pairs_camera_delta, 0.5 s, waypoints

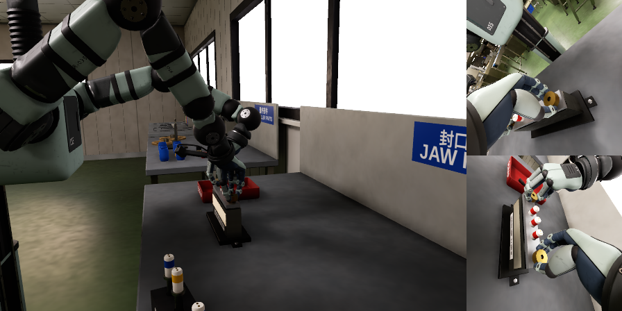R -8 99 868, 4 98 19, 50 -18 85, 20, tips 6 23 103, 21 54 105, 4 58 106, -9 36 47. L -39 74 1020, 2 98 18, 86 -11 50, 20, tips 12 -22 105, 19 -56 105, 5 -52 105, -8 -36 47. Base. Camera 1231, -3 -98 -18

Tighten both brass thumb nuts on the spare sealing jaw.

R: position x=+1 y=+1 z=-1 rotation rx=-0.3 ry=+0.5 rz=+0.1 grip=+1 thumb thumb_x=+0 thumb_y=-1 thumb_z=+0 index index_x=+0 index_y=+0 index_z=+0 middle middle_x=+0 middle_y=+1 middle_z=+0 ring ring_x=+0 ring_y=-1 ring_z=+1 | L: position x=-2 y=+0 z=+2 rotation rx=+0.3 ry=-0.8 rz=+0.3 grip=+2 thumb thumb_x=+0 thumb_y=+1 thumb_z=+0 index index_x=+0 index_y=-2 index_z=+0 middle middle_x=+0 middle_y=-1 middle_z=+0 ring ring_x=+0 ring_y=+1 ring_z=+1 | base forward=+0 left=+0 turn_left=+0.0
